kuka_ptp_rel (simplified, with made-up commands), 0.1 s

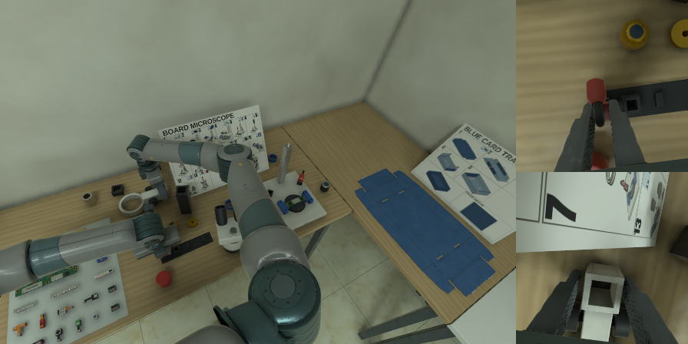R joints 72 30 -84 66 -106 83 -40, 726 -270 27, -1 -6 -100, -97 23 0, 55. L joints 78 -3 -104 99 65 -80 94, 482 -150 41, 17 -4 -98, -22 -98 0, 19. Torso joints 753. Base. Camera 57 -121 909, 44 -46 -77, -65 -75 8

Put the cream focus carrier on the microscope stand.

R: GRIP(14.8)
L: GRIP(0.0)
